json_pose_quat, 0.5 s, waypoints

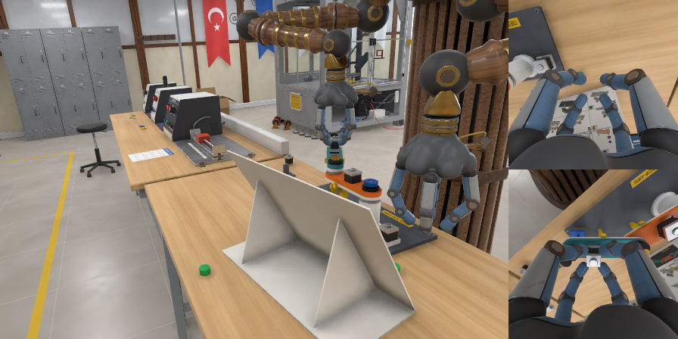R 366 25 206, 0 0 -100, 95 31 0, 35, tips 0 -27 179, 28 0 179, 0 28 179, -27 0 179. L 403 483 148, 0 0 -100, -69 73 0, 43, tips 0 31 179, 32 0 179, 0 -31 179, -31 0 179. Base. Camera 890 993 491, -24 -91 -33, -96 27 -6
{"right": {"position": [0.366, 0.025, 0.206], "rotation": [0.000, -0.587, -0.810, 0.002], "gripper": 0.035, "thumb": [0.000, -0.027, 0.179], "index": [0.028, 0.000, 0.179], "middle": [0.000, 0.028, 0.179], "ring": [-0.027, 0.000, 0.179]}, "left": {"position": [0.403, 0.483, 0.148], "rotation": [0.001, 0.369, -0.929, -0.001], "gripper": 0.043, "thumb": [0.000, 0.031, 0.179], "index": [0.032, 0.000, 0.179], "middle": [0.000, -0.031, 0.179], "ring": [-0.031, 0.000, 0.179]}, "base": [0.000, 0.000, 0.000]}

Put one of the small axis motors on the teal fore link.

{"right": {"position": [0.366, 0.026, 0.199], "rotation": [-0.001, -0.585, -0.811, 0.009], "gripper": 0.020, "thumb": [0.000, -0.021, 0.177], "index": [0.021, 0.001, 0.176], "middle": [0.000, 0.019, 0.175], "ring": [-0.020, 0.001, 0.176]}, "left": {"gripper": 0.044, "middle": [0.000, -0.032, 0.179]}}
